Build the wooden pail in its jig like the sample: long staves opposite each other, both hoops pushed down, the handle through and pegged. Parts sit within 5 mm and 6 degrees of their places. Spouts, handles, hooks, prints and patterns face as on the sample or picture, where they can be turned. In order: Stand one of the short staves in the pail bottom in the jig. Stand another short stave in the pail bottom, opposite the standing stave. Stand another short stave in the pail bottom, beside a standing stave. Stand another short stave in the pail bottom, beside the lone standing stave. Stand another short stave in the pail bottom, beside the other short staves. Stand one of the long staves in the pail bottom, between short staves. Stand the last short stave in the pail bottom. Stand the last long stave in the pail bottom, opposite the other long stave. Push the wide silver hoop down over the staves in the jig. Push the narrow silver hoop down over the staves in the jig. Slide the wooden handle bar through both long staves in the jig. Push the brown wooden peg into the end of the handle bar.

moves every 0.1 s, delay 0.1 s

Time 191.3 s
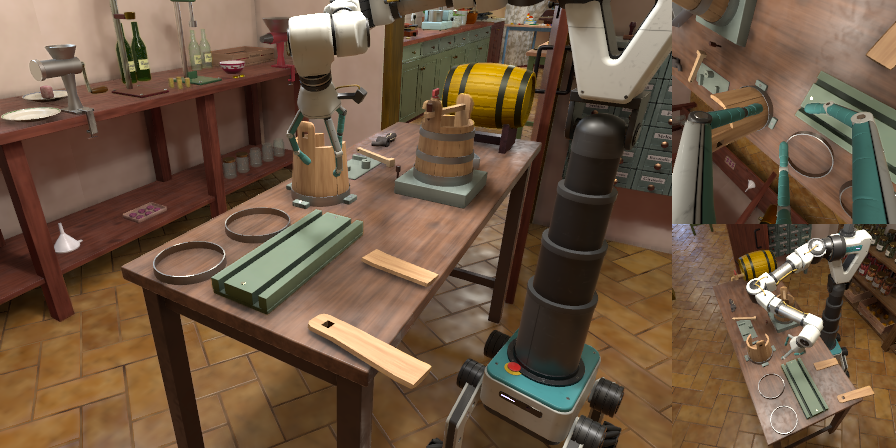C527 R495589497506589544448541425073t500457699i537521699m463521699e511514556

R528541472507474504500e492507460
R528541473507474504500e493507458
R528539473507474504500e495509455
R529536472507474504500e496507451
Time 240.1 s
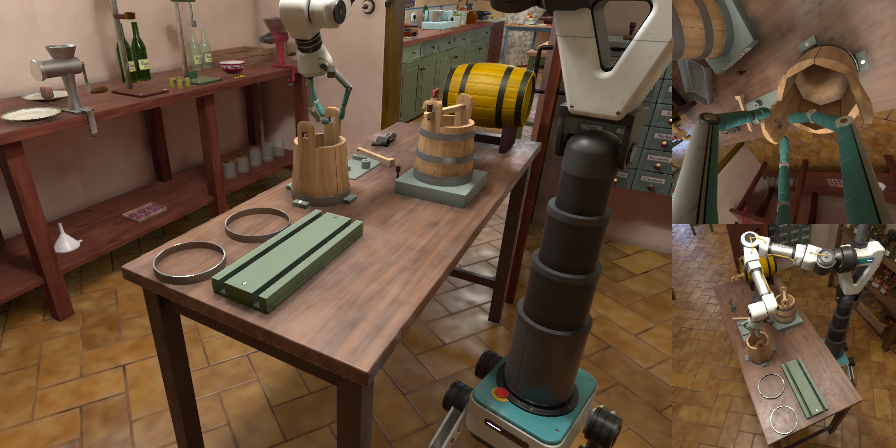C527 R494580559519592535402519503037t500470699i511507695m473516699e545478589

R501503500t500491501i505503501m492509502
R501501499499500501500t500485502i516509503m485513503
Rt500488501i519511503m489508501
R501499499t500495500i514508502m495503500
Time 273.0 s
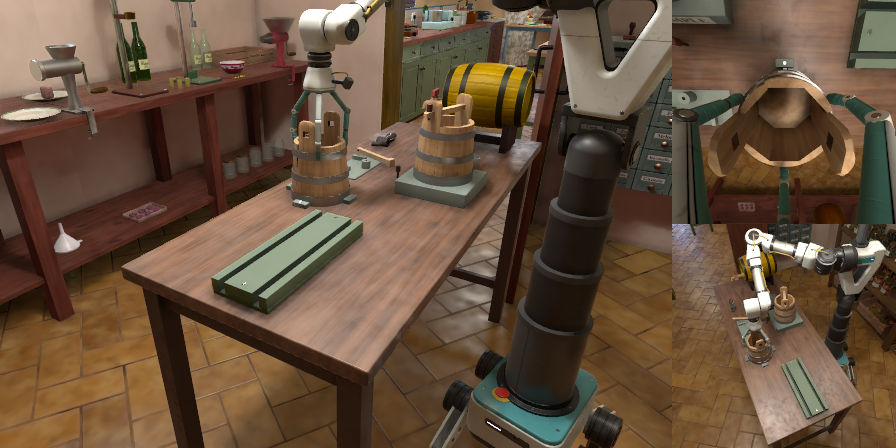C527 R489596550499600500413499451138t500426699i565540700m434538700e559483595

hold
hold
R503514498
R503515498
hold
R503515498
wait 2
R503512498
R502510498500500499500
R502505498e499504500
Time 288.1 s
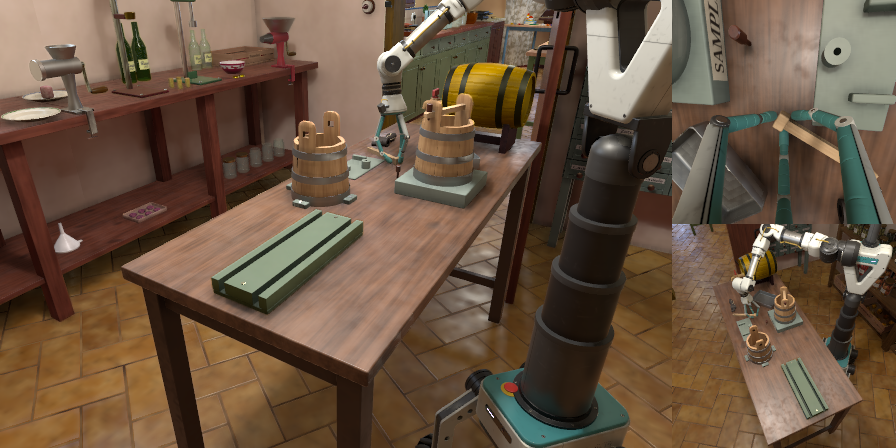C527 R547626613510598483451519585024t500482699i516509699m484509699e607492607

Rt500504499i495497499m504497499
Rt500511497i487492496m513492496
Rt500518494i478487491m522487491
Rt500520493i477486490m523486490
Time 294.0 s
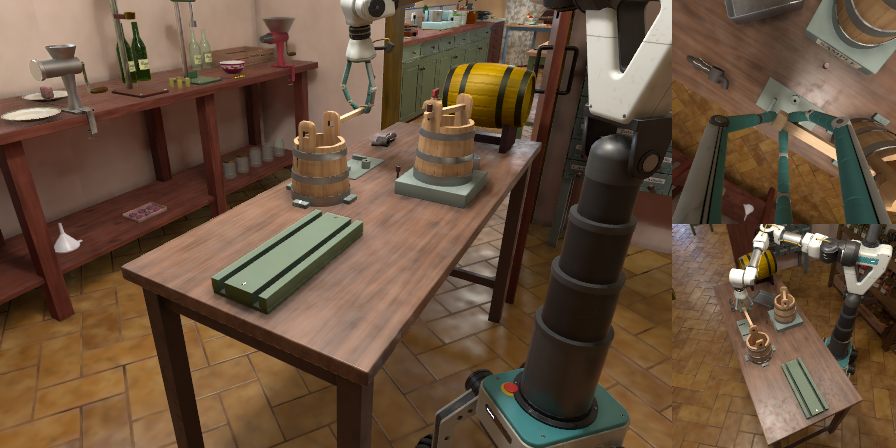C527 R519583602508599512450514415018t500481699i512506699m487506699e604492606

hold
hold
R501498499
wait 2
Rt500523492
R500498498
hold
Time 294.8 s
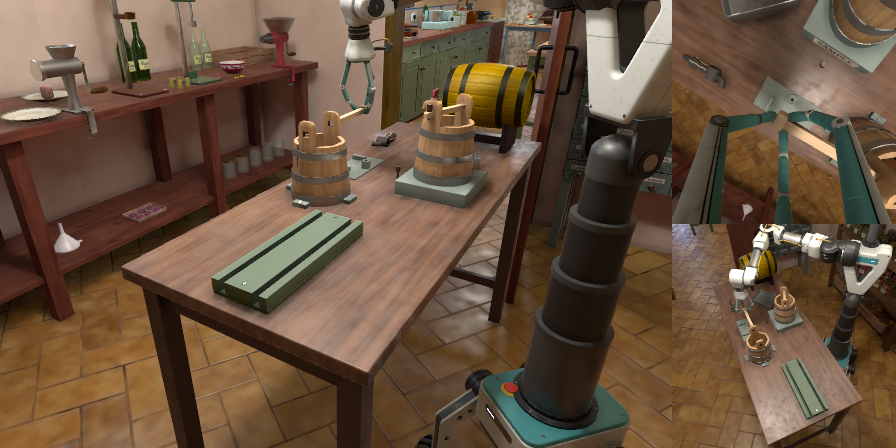C527 R519583602508599511450513415018t500482699i512506699m487506699e603492606

R499498496501501501500
R498498495
R497498494
R497498493
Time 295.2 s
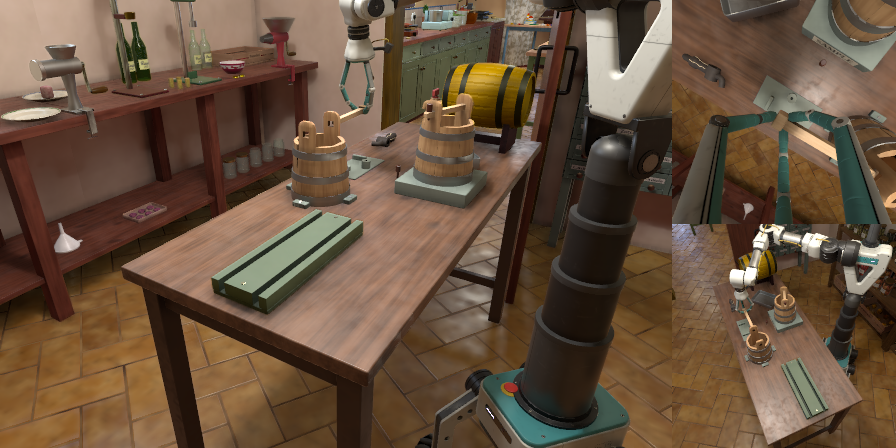C527 R518583601507599512449514415018t500482699i512506699m487506699e603492606

R497499493
R498499493
R499499494
R500498496
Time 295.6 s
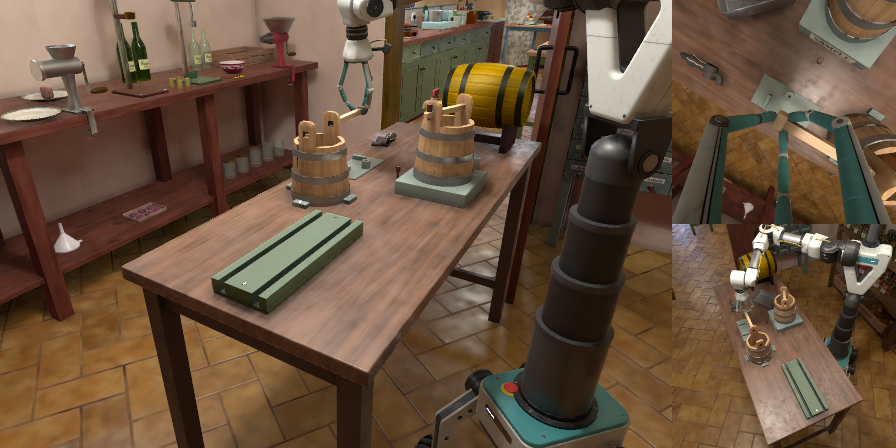C527 R517583599507599512449514415018t500482699i512506699m487506699e601492606

hold
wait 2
R499498495
R496498490
R491499483
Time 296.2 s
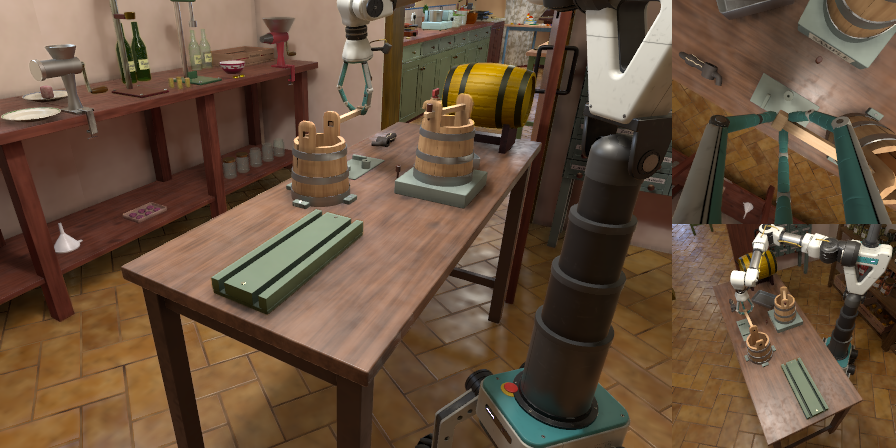C527 R516583598507599512449514415018t500482699i512506699m487506699e600492606

R488499477
R485499472
R484498470
R484498469
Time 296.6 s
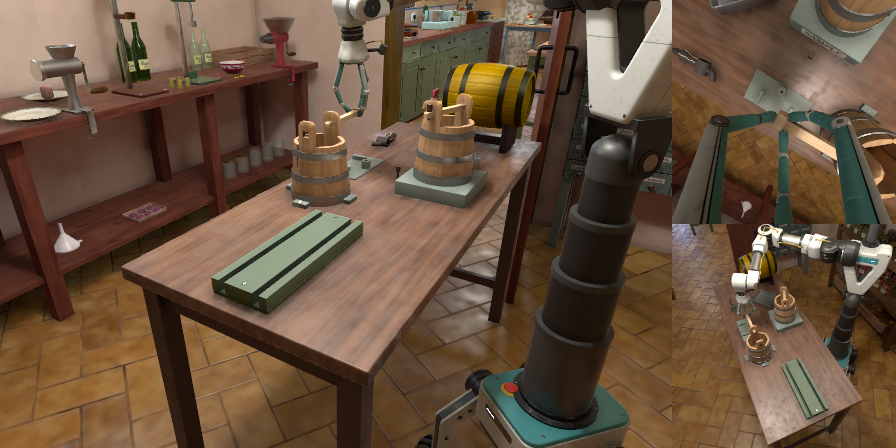C527 R512583592507599512449514415018t500482699i512506699m487506699e595494605

R484498469
R484498469499500500500
R484499471
R487499475
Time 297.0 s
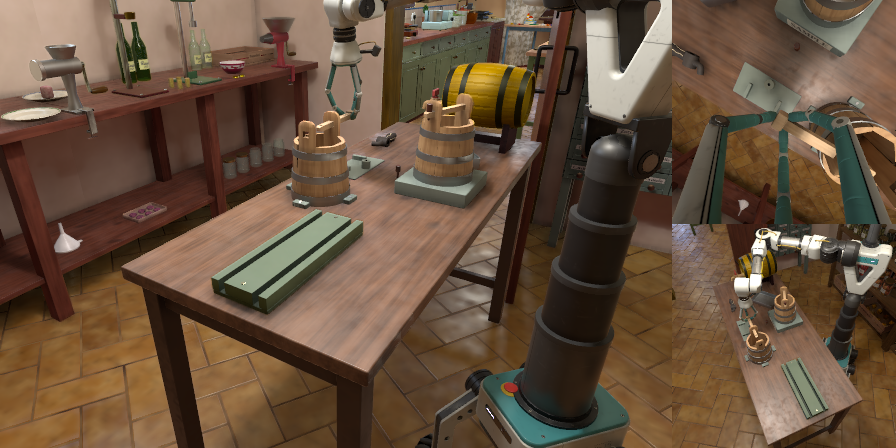C527 R507583582507599512449514415018t500482699i512506699m487506699e588496603

R490499480
R494498487
hold
R500498497
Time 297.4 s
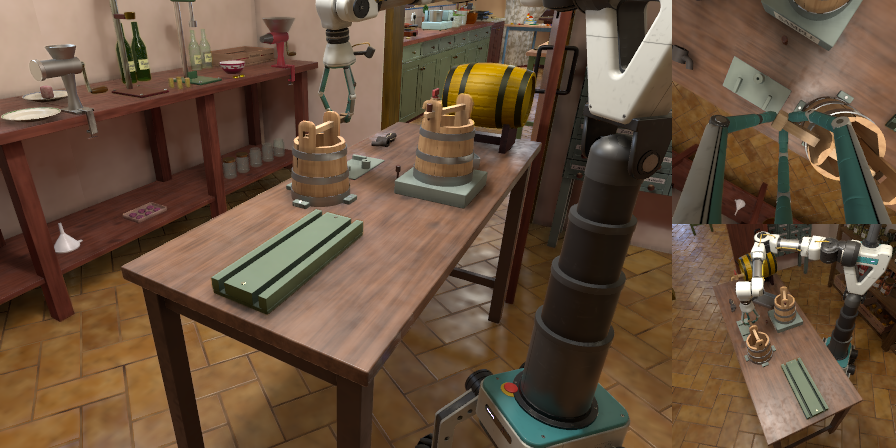C527 R504583577508599511449513415018t500482699i512506699m487506699e584498601

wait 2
R501498498
R501498497
R500498495
R499499494
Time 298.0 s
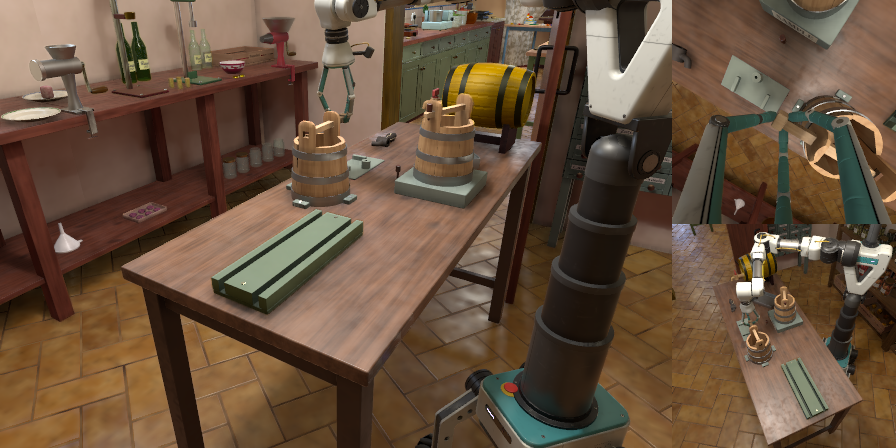C527 R503583576508599511449513415018t500482699i512506699m487506699e583498601

R498499493
R497499492
R497498491
R496498490
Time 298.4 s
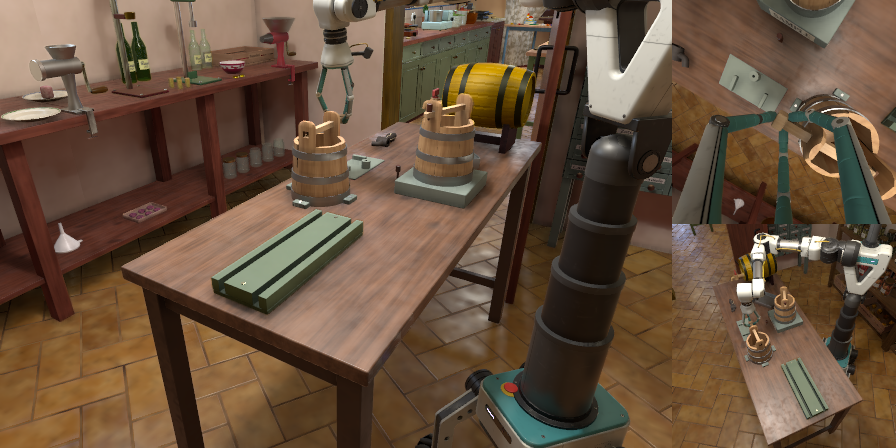C527 R502583574508599511449513415018t500482699i512506699m487506699e582498601

R496498489
R495498489
R496499490
R497499491
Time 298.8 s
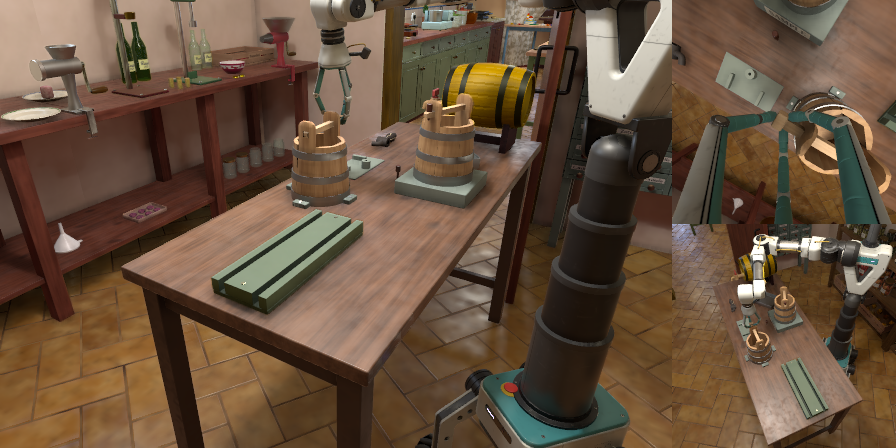C527 R501583571508599511449513415018t500482699i512506699m487506699e580499600

hold
R500498497t500524491i488483493m512483493
hold
R501498499
hold
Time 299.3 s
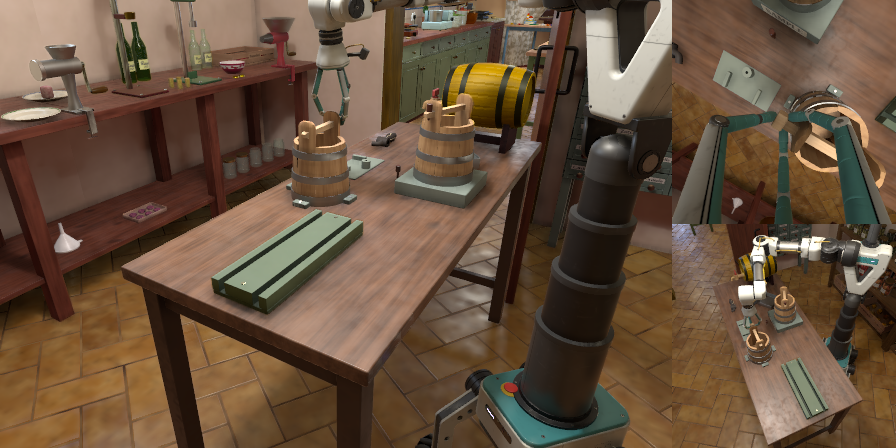C527 R500583570508599511449513415018t500482699i512506699m487506699e578500599

hold
Rt500512496i494491497m506491497
R502499500t500500501i500500501m500500501
R502500500t500499500i501500500m499500500
R502501501t500499500i501501500m499501500
R502501501t500499499i502501499m498501499
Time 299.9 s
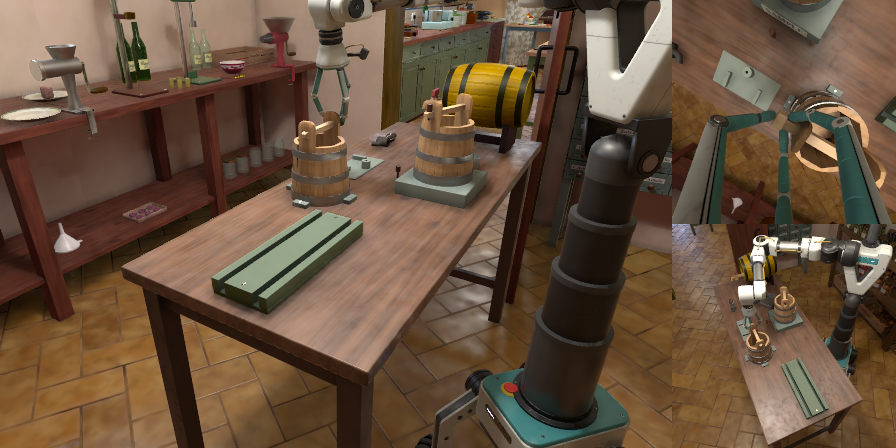C527 R500584570507599511449513415023t500479700i514508699m486508699e578500599

Rt500498499i502501499m498501499
R502500500t500491500i510505500m490505500
Rt500487501i514508501m486508501
R500499496t500484501i516510501m484510501
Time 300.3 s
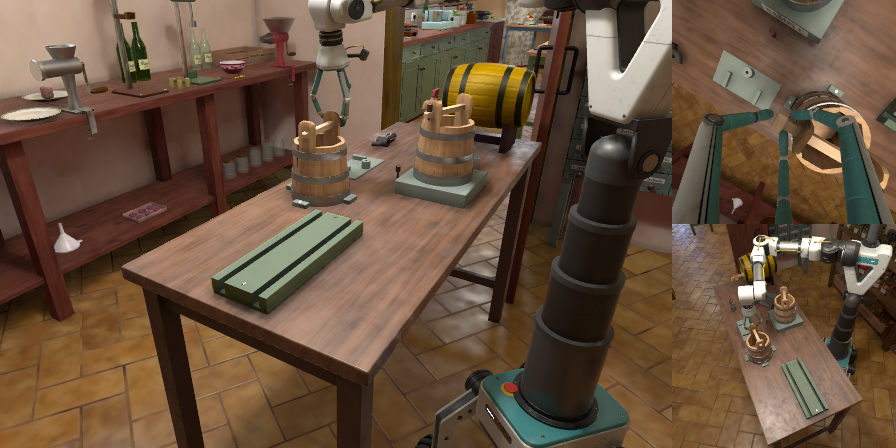C527 R500584570508599511449513415037t500472699i521511699m479511699e578500599

R498498493t500486500i514509500m486509500
R494498487t500492500
R492498483
R490499481
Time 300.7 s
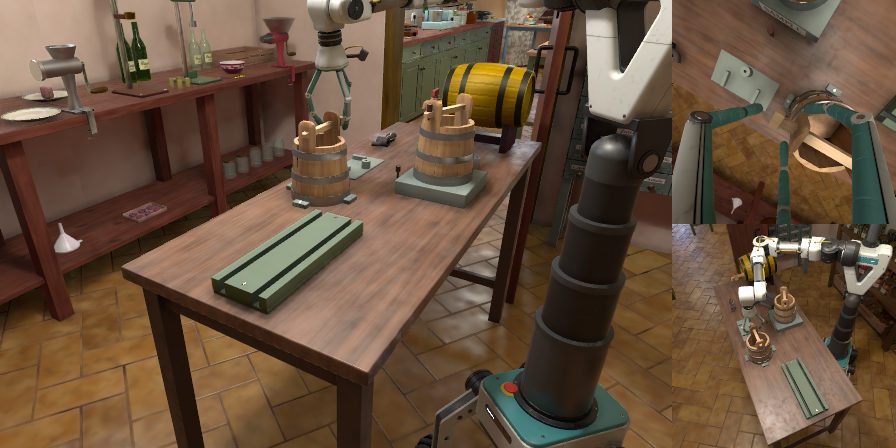C527 R499584568508599511449513415073t500456700i537521699m463521699e577500599

R491499481
R492498484
R494498486
R496498490
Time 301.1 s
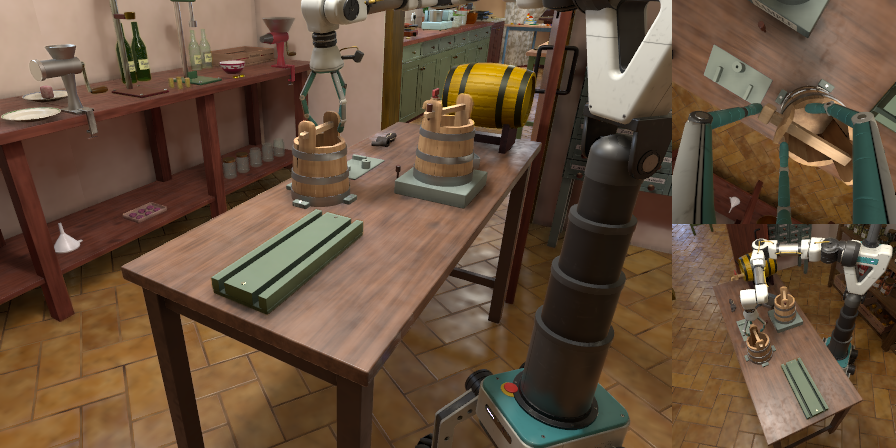C527 R496584562508599511449513415074t500456700i537522699m462522699e572502596

R497499492
hold
hold
R501498498
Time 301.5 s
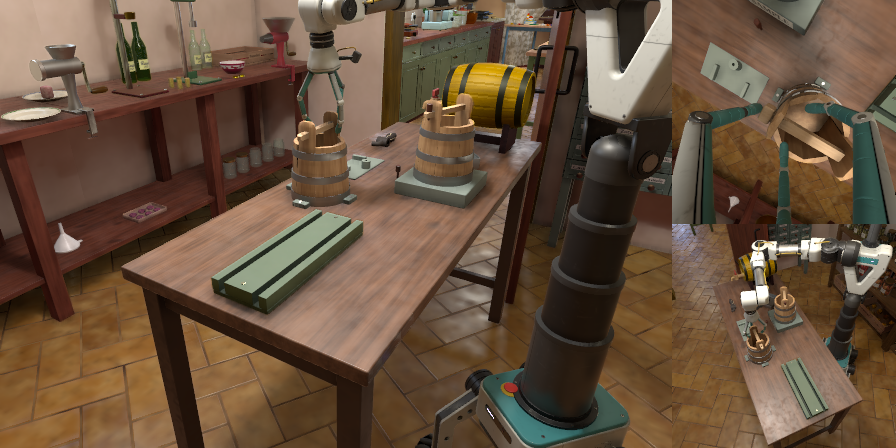C527 R495584561508599511449513415074t500456700i537522699m462522699e571502596

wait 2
R502491500
R502483501
R503470502
R504459504
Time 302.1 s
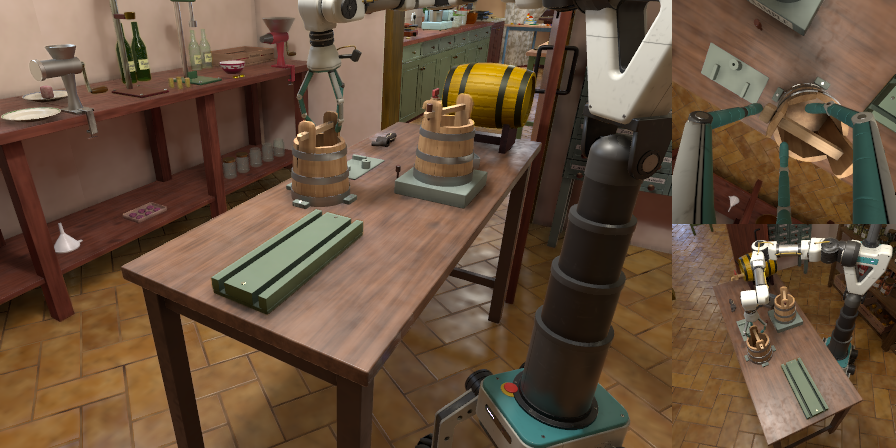C527 R495583561507599511449513415074t500456700i537522699m462522699e571502596

R506450506500498500500
R509447509500495500500t500503499i498499500m502499500
R516461517499490500500t500509499i493496500m507496500
R523481525499484500500t500512500i490494500m510494500
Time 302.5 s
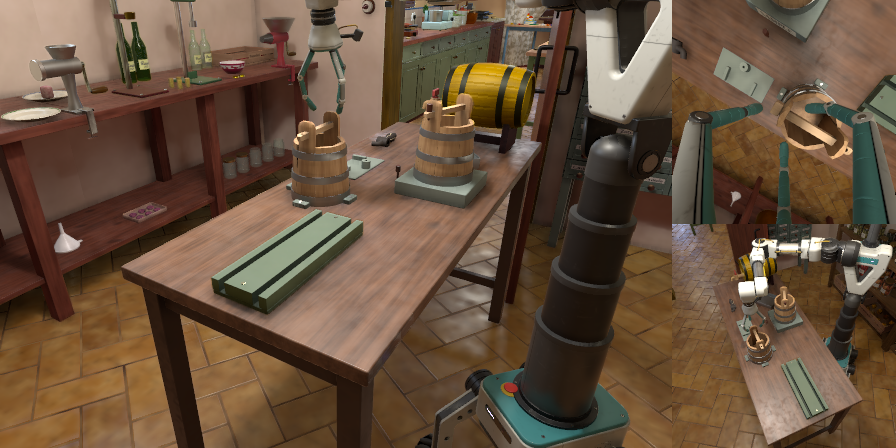C527 R496568563507599511451513414071t500458699i536521699m464521699e574499597

R530504534498480500500t500511500i490494500m510494500
R535521538498477500500t500510500i490494500m510494500
R537532536497475500500t500509498i489493497m511493497e550491517
R539536530497474500500t500500501i499500500m501500500e549492514
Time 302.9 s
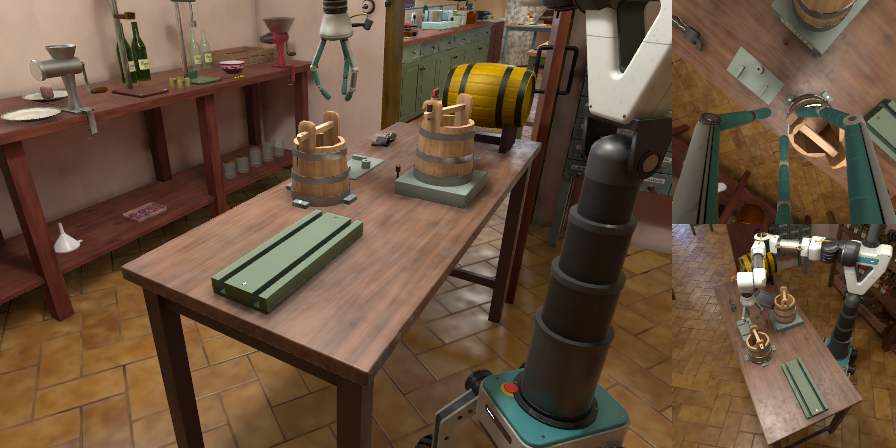C527 R503567571505599510467511406044t500472699i525514699m475514699e584496602

R540538522497474500500t500501500i498499500m502499500
R540539514497474500500t500514496i483490495m517490495
R541539507497474500500t500502500i500500501m500500501
R541540503497474500500
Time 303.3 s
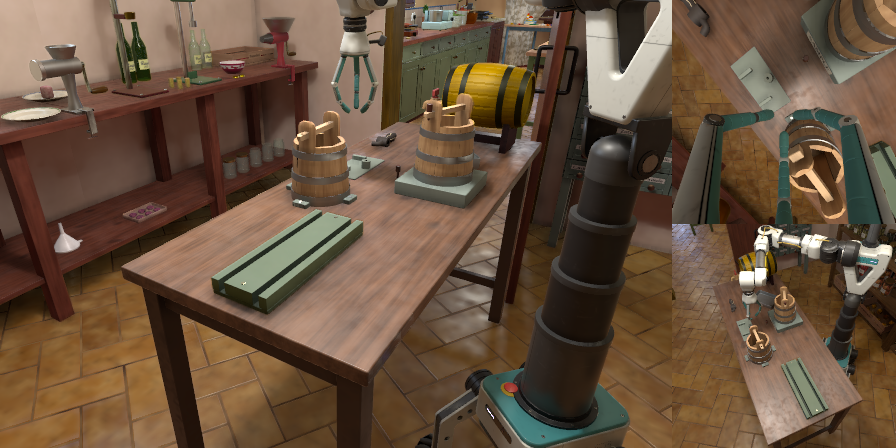C527 R515581580502600508497508400015t500484696i511506696m489506696e601493606

R541540501497474500500
R541540500497475500500t500498501
R540539500497475500500e525492501
R541539499497475500500e521493500
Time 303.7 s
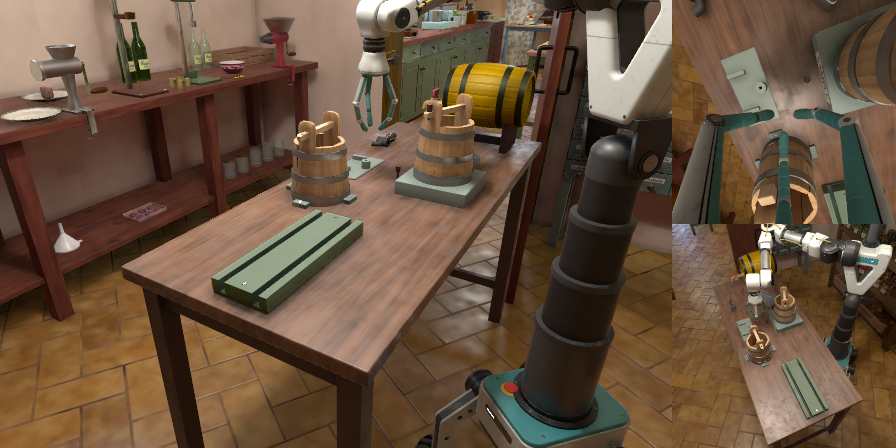C527 R526592581501600506521505402035t500476699i521512700m479512700e608490607

R540539499497474500500e519493500
R540539499497475500500e517492500
R534534500497478500500e513493500
R527526500497483500500e507496499
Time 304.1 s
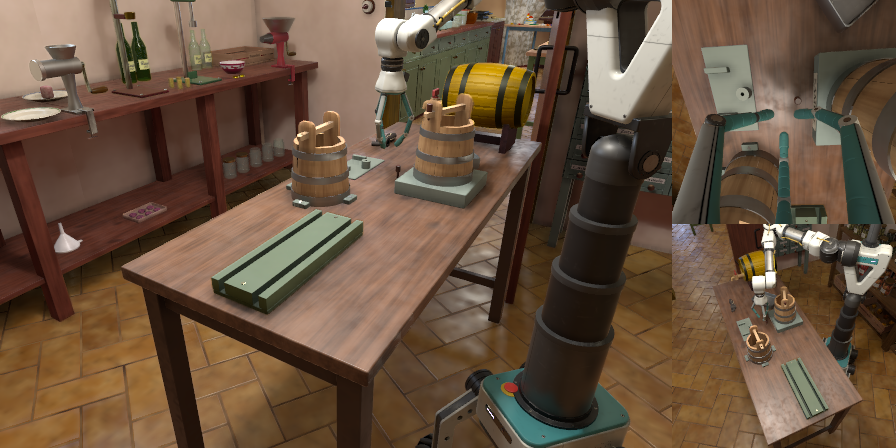C527 R538604581500600502546502411036t500476700i521512700m479512700e615488607

R517516500498489500500e505497500
hold
hold
hold
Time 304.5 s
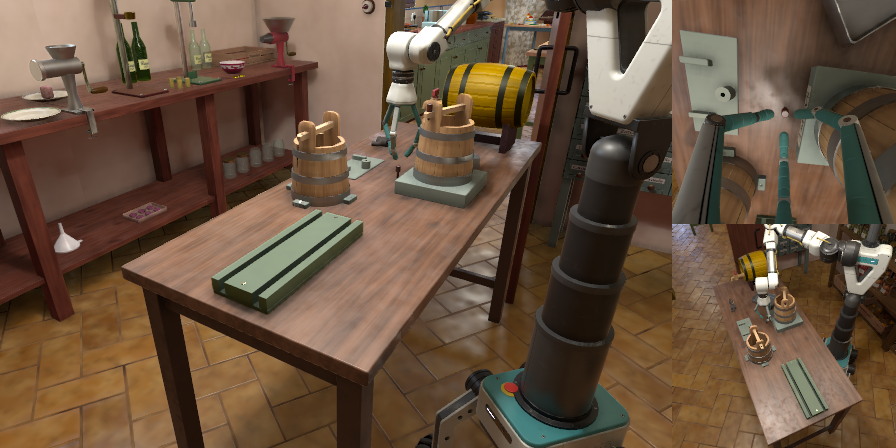C527 R545611581500600500560500420036t500476700i521512700m479512700e617487607

R501499499
hold
Rt500503500i498499500m503499500
R501502499t500505499i495497499m505497499
R501507499t500502500i498499500m502499500
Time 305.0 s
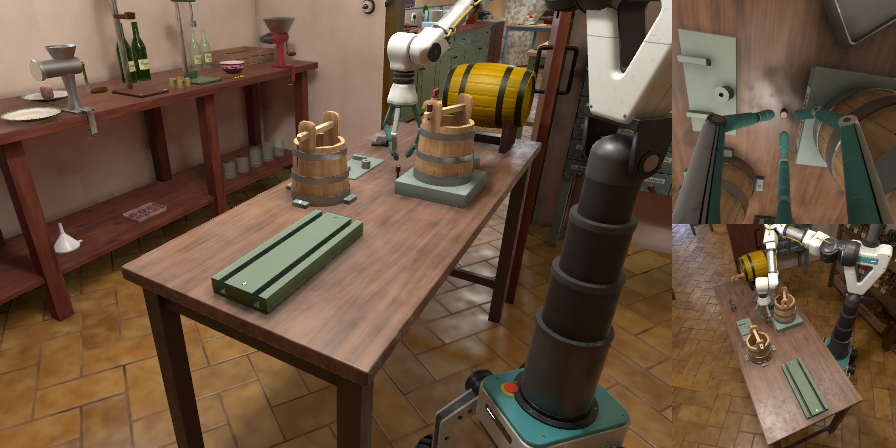C527 R545611581500600500560500420030t500479699i519511699m482511699e617487607

R501513499
R501517499
R501518499
R501517499
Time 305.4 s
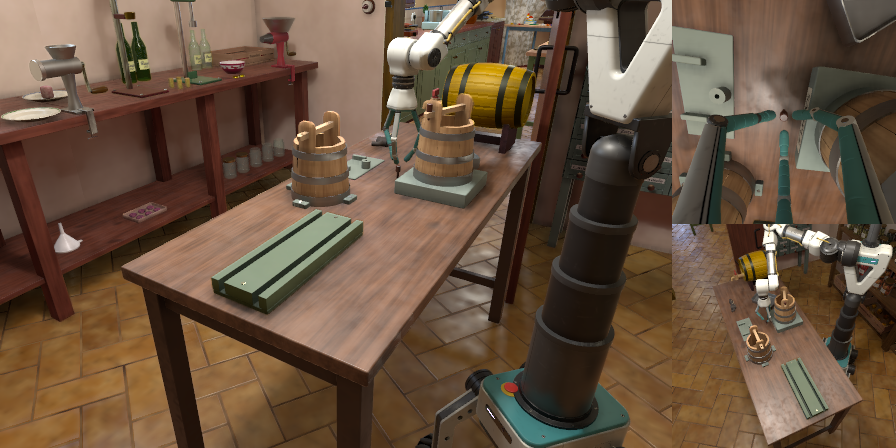C527 R545616581500600500560500420030t500479700i518511699m482511699e614488607

R500513499
R500510499
hold
hold
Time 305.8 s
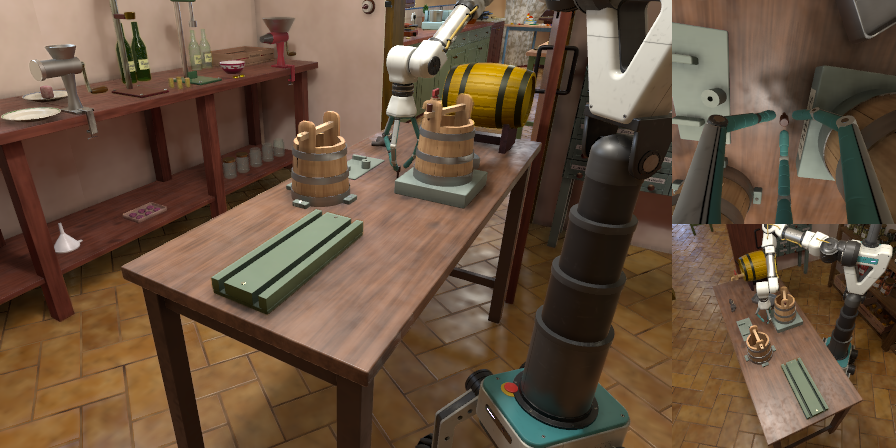C527 R545620581500600500560500420030t500479700i518511699m482511699e612489607

hold
Rt500503500i498499500m502498500
Rt500509500i493496500m507496500
Rt500502500i498499500m502499500
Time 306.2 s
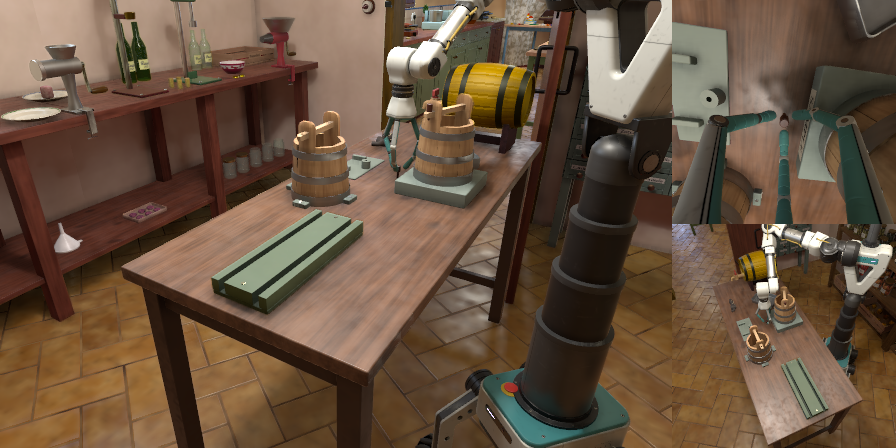C527 R545620581500600500560500420026t500481700i517510699m483510699e611489607

Rt500506498i493496498m507496498
Rt500503500i498499500m502499500
Rt500504500i497498500m503498500
Rt500499500i500499500m500499500
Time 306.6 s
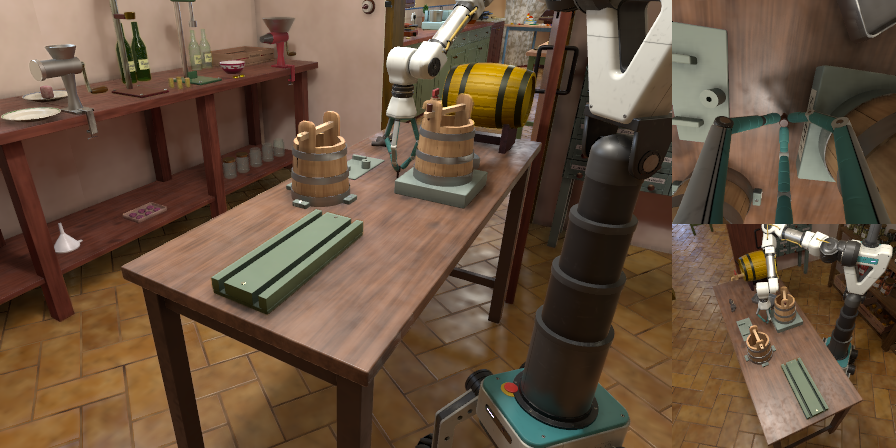C527 R545620581500600500560500420014t500487699i512507699m488507699e611489607

Rt500504498i493496497m507496497
R501499499t500510496i487493495m513493495
Rt500513495i485492494m515492494
hold
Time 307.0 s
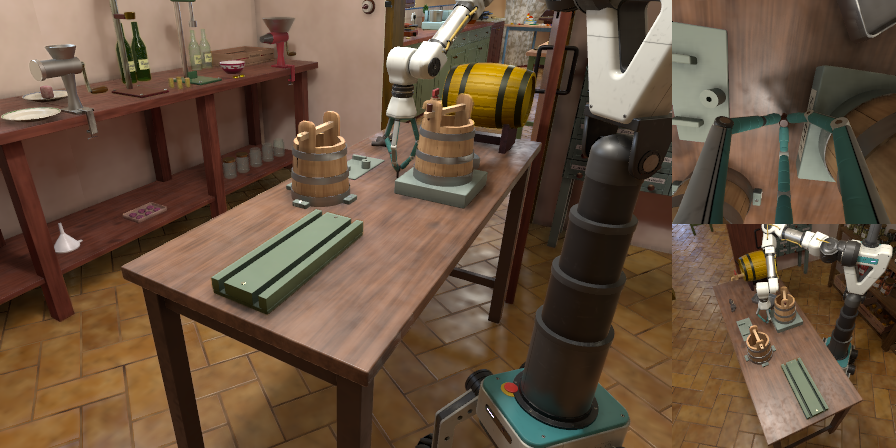C527 R545620581500600500560500420010t500489698i510506698m490506698e611489607

Rt500511496
Ri486491494m514491494
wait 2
R501494499
R501488499
R501478498
